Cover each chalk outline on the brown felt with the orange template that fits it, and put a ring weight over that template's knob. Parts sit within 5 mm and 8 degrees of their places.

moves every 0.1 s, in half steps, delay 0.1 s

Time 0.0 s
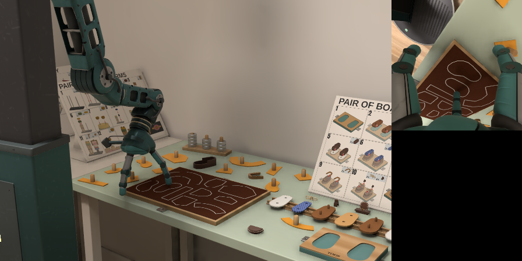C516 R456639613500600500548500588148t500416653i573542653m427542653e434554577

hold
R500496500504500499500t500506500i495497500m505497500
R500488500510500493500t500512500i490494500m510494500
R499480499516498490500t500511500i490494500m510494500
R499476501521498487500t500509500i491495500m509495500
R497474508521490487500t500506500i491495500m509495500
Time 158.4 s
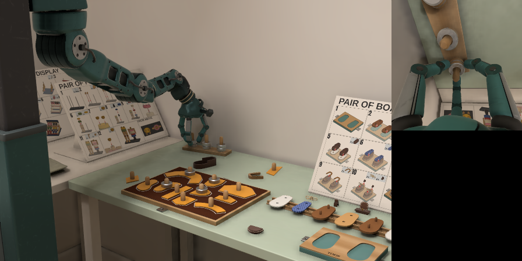C516 R494639719501600505405502470034t500475652i522513652m478513652e448576652

Rt500503501
Rt500499500i499500500m501500500
Rt500503498i493496497m506496497
Rt500508496i488493494m511494494
Rt500510496i488493494m512493494
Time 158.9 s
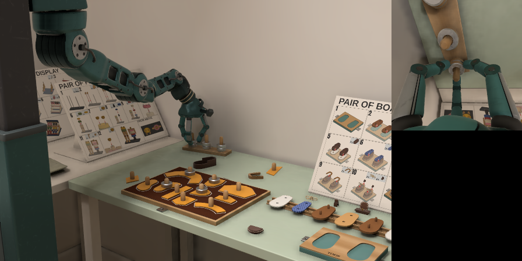C516 R494639719501600505404502470030t500476652i520511652m481511652e448576652

hold
Rm510494495
R500496500
R500484500
R500468500
R500446500
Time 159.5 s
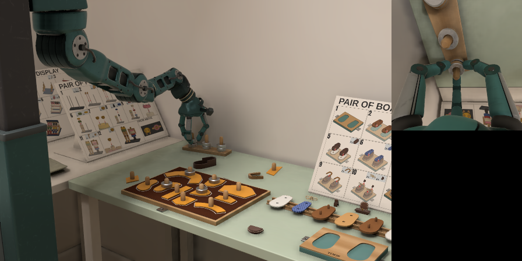C516 R494637719501600505404502470028t500477652i519511652m482511651e448576652

R500432496
R503438482500502500500
R506456459500506500500
R513472423498510499500
R519480393498514499500
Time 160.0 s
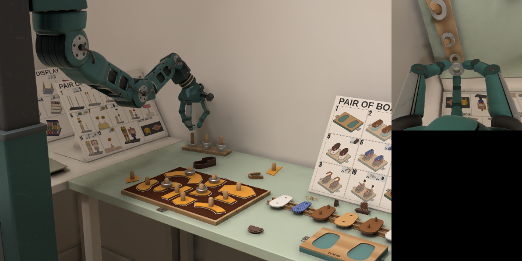C516 R495623714501600505404503473028t500477652i519511651m482511651e448580650

R523488375497518501500
R524492367497520501500
R523498364497522501500
R523500364497524501500
R525502365497526501500
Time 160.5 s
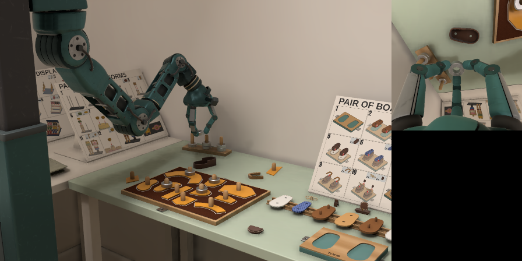C516 R501621681502600504401503490028t500477652i519511652m482511651e449597633

R525504365499526502500
R525506365499528502500
R526508363497530501500
R525508365498532499500
R525510365498534499500
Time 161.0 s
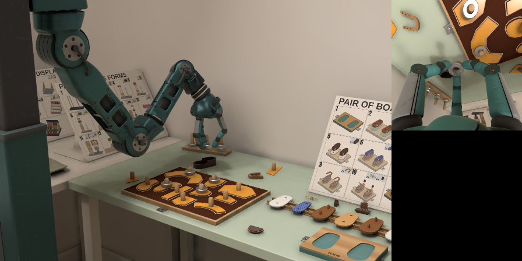C516 R507622646502600504401502515028t500477652i519511651m482511651e451607616

R525512365497536501500
R524514367497536501500
R524516367498536499500
R523518370498536499500
R520520382500534500500
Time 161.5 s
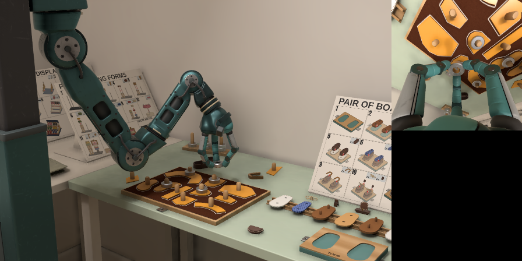C516 R514625611503600502411502545028t500477652i519511652m482511651e451612600

R516522400500528500500i490492494
R514526426498522499500i490492494
R510528450498514499500i490492495m509494496
R505522474498508499500i490492495m509494496
R501512492i490492495m509494496
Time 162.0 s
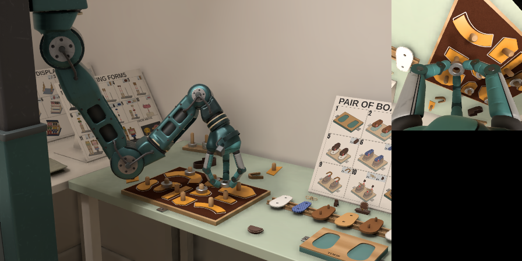C516 R518632590504600502422502562028t500477652i519511651m481511651e450614590

Ri490492495m509494496
Ri490492495m509494496
Ri490492495m509494496
Ri490492495m509494496
R500500500t500509496i490492495m509494496
R497506501i490492495m509494496
R495512502i490492495m509494495
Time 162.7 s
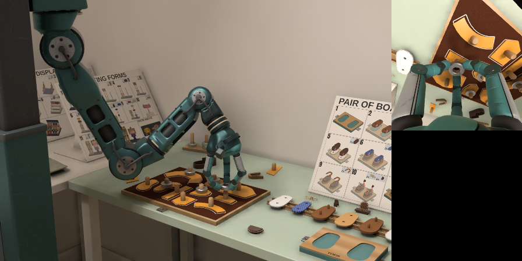C516 R518633590504600501422502563028t500477652i519511651m481511651e449615590

R497518501i490492495m509494495
R500524500499500502500i490492495m509494496
R501524498498500504500i490492495m509494496
R501520498i490492495m509494496
R503512499i490492495m509494496
